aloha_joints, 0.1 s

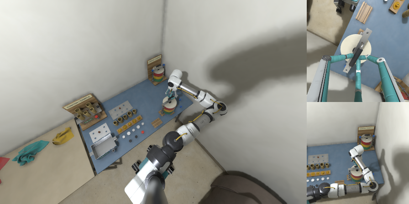R joints 95 108 -84 122 94 -99 26, 306 -590 246, 1 1 -100, 98 -19 1, 9, tips 0 -22 199, 5 4 199, -3 4 200. Torso joints 397. Base. Head -46 59. Camera 34 -62 1106, 36 -37 -86, -72 -69 0
[1.666, 1.879, -1.471, 2.129, 1.645, -1.721, 0.447, 0.05, 0.000, -0.022, 0.199, 0.005, 0.004, 0.199, -0.003, 0.004, 0.200, 0.397, 0.000, 0.000, 0.000, -0.809, 1.029]

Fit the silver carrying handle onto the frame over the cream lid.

[1.658, 1.884, -1.480, 2.130, 1.640, -1.706, 0.444, 0.09, 0.000, -0.005, 0.193, -0.015, -0.008, 0.189, 0.018, -0.011, 0.188, 0.397, 0.000, 0.000, 0.000, -0.809, 1.029]
